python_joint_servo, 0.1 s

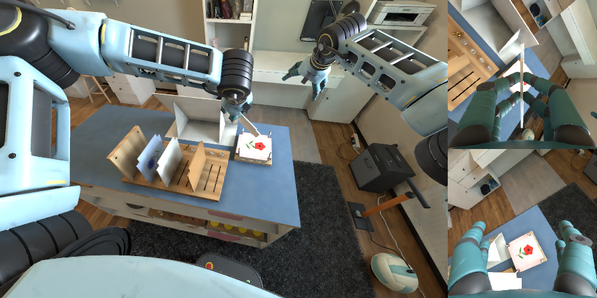R joints 103 12 -92 49 -102 67 -24, 732 -99 1156, 62 4 -79, -33 -89 -30, 112, tips 19 -66 131, 19 66 131, -19 66 131, -19 -66 131. L joints 128 30 -117 110 -102 69 48, 551 105 1125, 63 8 -77, 67 -56 49, 0, tips 19 6 130, 19 -7 130, -19 -7 131, -19 6 130. Torso joints 722. Base. Head 17 50. Camera 129 23 1424, 62 19 -76, 29 -96 0
right.servo_j([1.804, 0.210, -1.607, 0.847, -1.787, 1.175, -0.427])
right.gripper.move(0.112)
right.move_thumb(0.019, -0.066, 0.131)
right.move_index(0.019, 0.066, 0.131)
right.move_middle(-0.019, 0.066, 0.131)
right.move_ring(-0.019, -0.066, 0.131)
left.servo_j([2.241, 0.531, -2.040, 1.921, -1.772, 1.210, 0.844])
left.gripper.move(0.000)
left.move_thumb(0.019, 0.006, 0.130)
left.move_index(0.019, -0.007, 0.130)
left.move_middle(-0.019, -0.007, 0.131)
left.move_ring(-0.019, 0.006, 0.130)
torso.move(0.722)
base.move(0.000, 0.000, 0.000)
head.move(0.295, 0.866)

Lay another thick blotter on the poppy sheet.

right.servo_j([1.804, 0.208, -1.607, 0.844, -1.787, 1.174, -0.429])
left.servo_j([2.118, 0.380, -2.104, 1.986, -2.165, 1.227, 1.502])
left.move_thumb(0.019, -0.022, 0.112)
left.move_index(0.019, 0.033, 0.095)
left.move_middle(-0.019, 0.033, 0.094)
left.move_ring(-0.019, -0.033, 0.095)
